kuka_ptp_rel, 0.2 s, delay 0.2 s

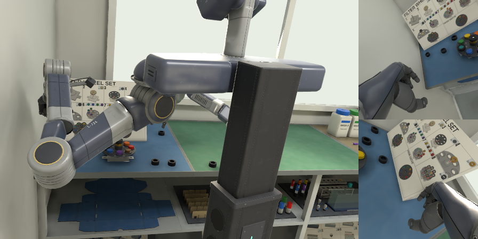R joints 21 56 -53 71 46 -70 -3, 621 -73 98, 0 1 -100, 82 57 0, 32, tips 15 14 124, 15 79 125, 7 43 74, -10 40 66, -21 39 59. L joints 102 69 -64 115 76 -84 5, 373 420 216, 0 1 -100, -100 0 0, 26, tips 15 -18 125, 15 -75 125, 7 -43 74, -10 -40 66, -22 -39 60. Torso joints 611. Base. Camera -666 556 613, 82 -48 -32, -47 -88 11

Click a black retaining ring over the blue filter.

R: PTP_REL {A1 -2.99, A2 2.78, A3 2.00, A4 -12.22, A5 2.33, A6 5.19, A7 -5.70}
R: GRIP(32.0)
L: PTP_REL {A1 0.05, A2 0.06, A3 0.10, A4 0.03, A5 0.11, A6 -0.06, A7 0.00}
